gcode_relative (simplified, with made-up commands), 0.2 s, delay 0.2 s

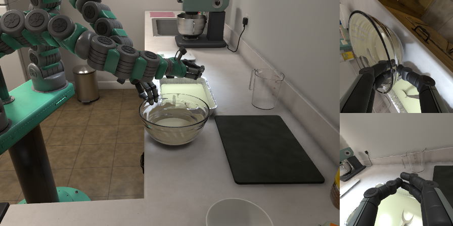R 847 69 197, 59 77 -23, 72 -64 -28, 0, tips 0 5 141, 12 16 147, -12 16 146. L 702 -59 96, 60 -29 -75, -59 47 -66, 1, tips 0 8 144, 12 -9 147, -12 -9 146. Camera 996 -954 597, -21 84 -51, 97 25 2

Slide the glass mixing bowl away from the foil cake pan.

T1 G91 G1 X3.0 Y-24.4 Z9.7 A-2.0 B0.7 C-1.0 S17.0
T1 M100 (thumb) 0.0 -25.3 5.2
T1 M100 (index) 0.0 1.6 -0.1
T1 M100 (middle) 0.0 3.0 0.2
T2 G91 G1 X0.0 Y0.0 Z0.0 A0.0 B0.0 C0.0 S0.0
